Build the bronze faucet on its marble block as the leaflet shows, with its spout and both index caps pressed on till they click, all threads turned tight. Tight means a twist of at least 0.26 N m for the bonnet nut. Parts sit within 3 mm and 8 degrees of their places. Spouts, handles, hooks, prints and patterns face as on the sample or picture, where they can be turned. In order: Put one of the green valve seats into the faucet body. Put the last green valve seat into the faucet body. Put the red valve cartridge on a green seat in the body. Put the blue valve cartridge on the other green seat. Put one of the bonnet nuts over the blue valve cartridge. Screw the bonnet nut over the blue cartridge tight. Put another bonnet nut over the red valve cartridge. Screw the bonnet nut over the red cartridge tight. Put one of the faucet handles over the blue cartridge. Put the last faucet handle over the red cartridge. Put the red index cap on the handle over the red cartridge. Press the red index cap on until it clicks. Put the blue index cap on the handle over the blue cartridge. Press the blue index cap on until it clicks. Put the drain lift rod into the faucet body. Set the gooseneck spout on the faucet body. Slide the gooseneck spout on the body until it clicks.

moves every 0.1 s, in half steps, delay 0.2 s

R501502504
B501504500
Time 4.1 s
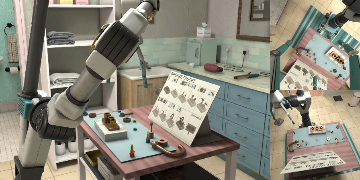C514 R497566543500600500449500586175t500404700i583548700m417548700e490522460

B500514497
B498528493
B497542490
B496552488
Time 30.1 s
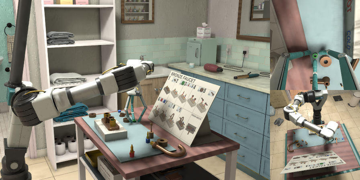C514 R498641637500600500404500528032t500477700i519511699m480511699e491567550

Rt500505500i496498500m504498500
Ri497498500m504498500
Rt500503499i497498499m503498499
Rt500506498i492495497m508495497
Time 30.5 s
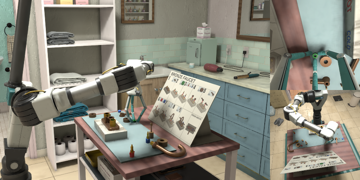C514 R498641637500600500404500528021t500484700i514508699m485509699e491567550

Rt500510496i487493495m513492495
Rt500510496i487493495
hold
Rt500508497m513493495
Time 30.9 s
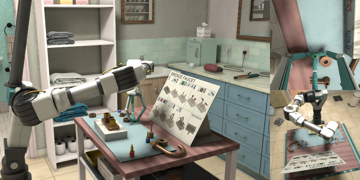C514 R498641637500600500404500528015t500487699i512507699m487507699e491567550

Rt500508498i488492495
hold
hold
R501490504
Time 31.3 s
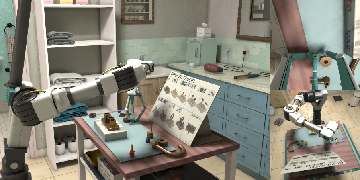C514 R498641637500600500404500528015t500487698i512507699m487507699e491567550

R497472500
R481450490
R462436474
R441434458
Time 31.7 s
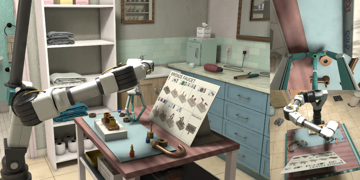C514 R498640637500600501404500528015t500487699i512506699m488507699e491566550

R425436446498500501500
R414440439
R412442436e482446426
R410444434i487494495
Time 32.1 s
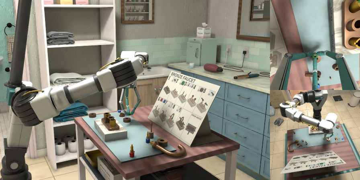C514 R490628631501600501404500528015t500487699i512506699m488507699e489560543

R412446436
R416462441
R428482449
R450506466
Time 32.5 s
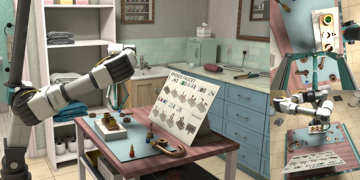C514 R474618619501600501404500528015t500487699i512507699m487507699e487552533

R475524482
R492524496
R500516503
hold
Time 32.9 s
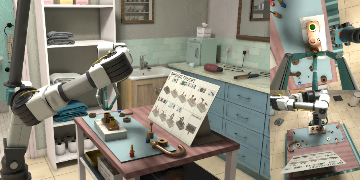C514 R464617612501600500404500528015t500487699i512507699m487507699e486551527

hold
R501508504
R501514504
R501516504
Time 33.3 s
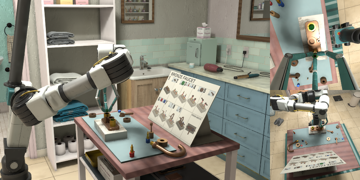C514 R464619612500600500404500528015t500487699i512507699m487507699e486552527

R501516504
R501514504
R500514503
Ri487493495m514494495
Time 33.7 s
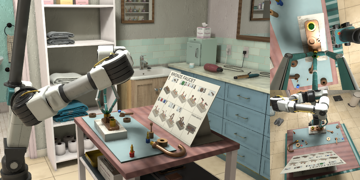C514 R464620612500600500404500528015t500487699i512507699m487507699e487553527

hold
hold
R503506503t500504499i494497498m507497498
R503504503t500499500i500500501m500499500
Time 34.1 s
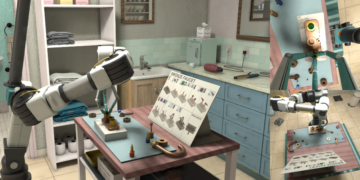C514 R463621612500600500404500528014t500487699i511506698m488507698e487553527

Ri501500500m499500500
Rt500499500i501501500m498501500
Rt500498500i502501500m498501500
Ri503502500m498502500
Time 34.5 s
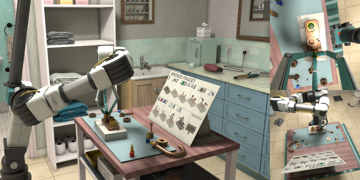C514 R463621612500600500404500528017t500485699i512507699m486507699e487553527

hold
Rm500501500
Ri503502501m500499500
R500498503t500499500i504502501m500499500
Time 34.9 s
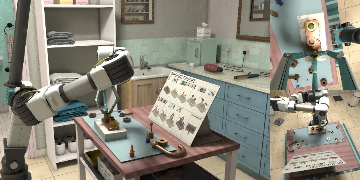C514 R464621612500600500404500528021t500483699i513508698m484509699e487553527

R500484503t500498500m499500500
R505464496500496500500t500498500
R515446474500482500500t500498501m498502501
R527444448500464500500i500500501e483484428
